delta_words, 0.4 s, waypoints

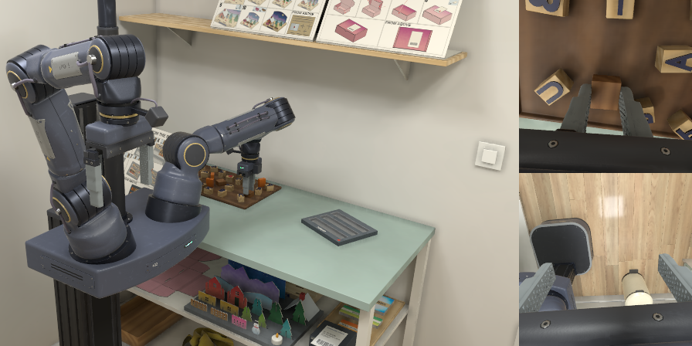R -217 391 916, 0 100 0, -51 0 -86, 110. L -2 861 2049, 0 100 -1, 48 1 87, 29. Base. Camera 892, 2 36 93, 100 -5 0

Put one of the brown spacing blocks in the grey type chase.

R right 0 L up 12 tipaway 0 close 8 B500500500
